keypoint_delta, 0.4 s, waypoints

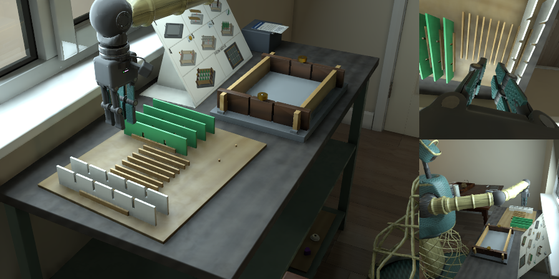R -199 599 1085, 0 100 -1, -61 -1 -79, 22. Camera 754, 0 52 85, 100 0 0

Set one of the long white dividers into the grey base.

R495500411497501504504501499
